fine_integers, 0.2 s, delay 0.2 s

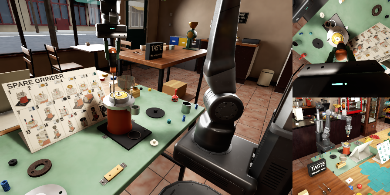R 475 182 378, 0 0 -100, 49 87 0, 31. Base. Camera -53 606 515, 56 -71 -43, -77 -64 5
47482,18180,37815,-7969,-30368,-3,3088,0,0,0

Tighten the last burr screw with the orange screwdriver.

47378,18065,37757,3403,-31229,-41,2162,-16,-6,2
